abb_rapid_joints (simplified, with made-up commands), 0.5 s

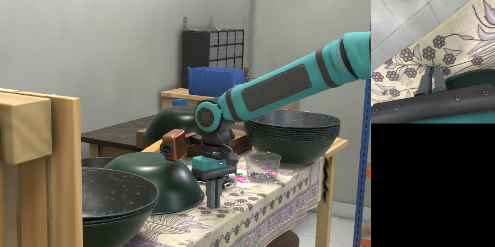R joints -38 14 102 0 64 13, 612 435 13, 0 0 -100, -42 91 0, 7. Camera -719 845 492, 95 -24 -20, -24 -97 2
MoveAbsJ [-38.3,13.7,101.9,0.0,64.3,13.4], v10, fine, tool0;
g_MoveTo 7.4;

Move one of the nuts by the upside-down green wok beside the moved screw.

MoveAbsJ [-36.6,12.6,101.3,0.0,65.9,11.7], v20, fine, tool0;
g_MoveTo 6.7;
